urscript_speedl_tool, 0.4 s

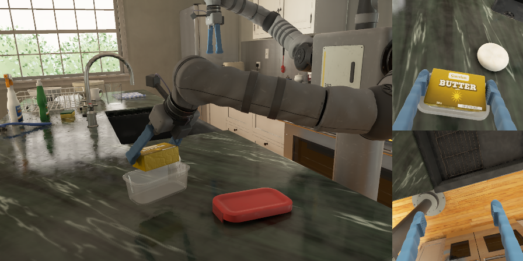R 84 2 1433, 0 100 0, -26 0 97, 124. L -113 231 699, -45 72 53, 76 1 65, 107. Camera 343, -1 26 97, 100 4 0

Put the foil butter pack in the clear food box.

speedl(in_tool([0.000, 0.000, 0.000, 0.00, 0.00, 0.00]), a=5) # right
rq_move(0) # right
speedl(in_tool([-0.080, 0.000, 0.085, 0.00, 0.00, 0.00]), a=5) # left
rq_move(82) # left
